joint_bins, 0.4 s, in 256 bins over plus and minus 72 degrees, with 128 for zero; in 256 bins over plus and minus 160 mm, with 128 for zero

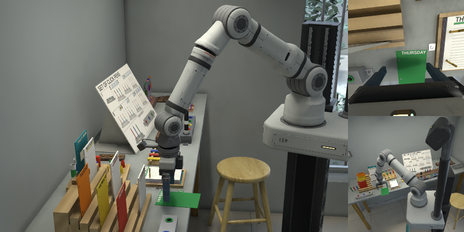R joints 35 51 97 0 32 35, 521 -320 827, 0 0 -100, -94 -34 0, 110. Torso joints 554. Base. Camera 1723 303 1531, -85 -43 -32, -45 89 0

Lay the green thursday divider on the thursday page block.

129 130 131 129 124 129 255 128 128 128 128
